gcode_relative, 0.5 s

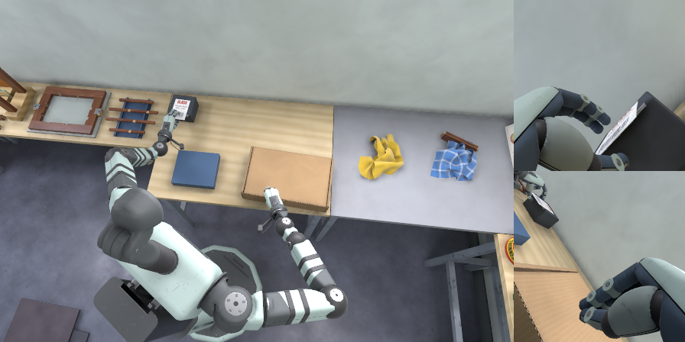R 463 -15 165, 27 40 -88, 50 72 48, 0, tips 13 35 104, 20 41 105, 5 40 105, -9 35 50. L 517 593 80, 66 36 -66, -58 -32 -75, 33, tips 12 -17 104, 20 -62 105, 6 -62 106, -8 -34 55. Base. Camera 152 -284 1397, 27 27 -92, 63 -77 -4

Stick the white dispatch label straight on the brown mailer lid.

T2 G91 G1 X0.0 Y0.0 Z0.0 A0.0 B0.0 C0.0 S19.6
T2 M100 (thumb) 0.0 -7.1 0.0
T2 M100 (index) -0.5 7.2 -0.5
T2 M100 (middle) 0.5 8.2 -0.8
